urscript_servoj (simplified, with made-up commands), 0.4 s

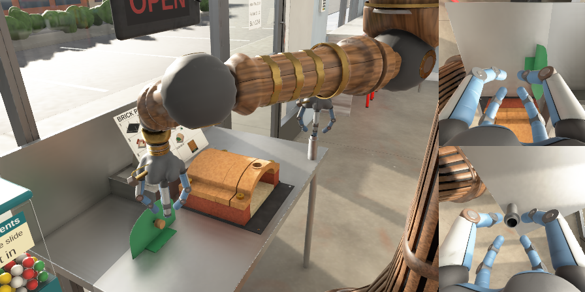R joints 100 69 -109 130 62 -90 109, 416 -454 154, 0 0 -100, 26 -97 0, 62, tips 0 -41 179, 41 0 179, 0 41 179, -41 0 179. L joints 65 94 -113 108 86 -67 -91, 611 398 198, 0 0 -100, 71 71 0, 40, tips 0 30 179, 30 0 179, 0 -30 178, -30 0 179. Torso joints 453. Base. Camera 37 1026 787, 47 -77 -43, -86 -50 -4
right: servoj([1.7413, 1.1991, -1.9003, 2.2688, 1.0783, -1.5683, 1.8973])
right: rq_move(174)
right: set_thumb([0.000, -0.041, 0.179])
right: set_index([0.041, 0.000, 0.179])
right: set_middle([0.000, 0.041, 0.179])
right: set_ring([-0.041, 0.000, 0.179])
left: servoj([1.1300, 1.6392, -1.9706, 1.8917, 1.5075, -1.1712, -1.5952])
left: rq_move(203)
left: set_thumb([0.000, 0.030, 0.179])
left: set_index([0.030, 0.000, 0.179])
left: set_middle([0.000, -0.030, 0.178])
left: set_ring([-0.030, 0.000, 0.179])
set_torso([0.453])
set_base([0.000, 0.000, 0.0000])

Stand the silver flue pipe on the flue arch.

right: servoj([1.7462, 1.1634, -1.9572, 2.2265, 1.0166, -1.5332, 1.8782])
right: set_ring([-0.041, 0.000, 0.178])
left: servoj([1.1442, 1.6432, -1.9150, 1.9203, 1.5627, -1.1830, -1.5816])
left: rq_move(185)
left: set_thumb([0.000, 0.039, 0.179])
left: set_index([0.039, 0.000, 0.179])
left: set_middle([0.000, -0.039, 0.179])
left: set_ring([-0.038, 0.000, 0.179])
set_base([0.000, 0.000, 0.0002])
